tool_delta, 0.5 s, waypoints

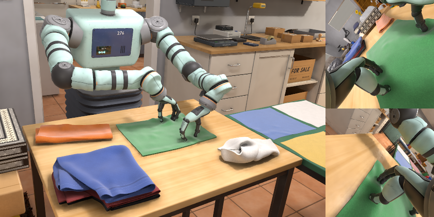R 48 496 1135, 1 100 0, 88 0 48, 37, tips 13 16 104, 18 65 105, 3 66 105. L 129 496 995, 0 100 0, 84 0 55, 38, tips 13 -15 104, 18 -65 105, 4 -67 105. Base. Camera 1311, 2 37 93, 100 -6 0

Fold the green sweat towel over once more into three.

R500496501500500500475t501514499i500489499m500490500 L500497502500500500476t501487498i500512498m500509499
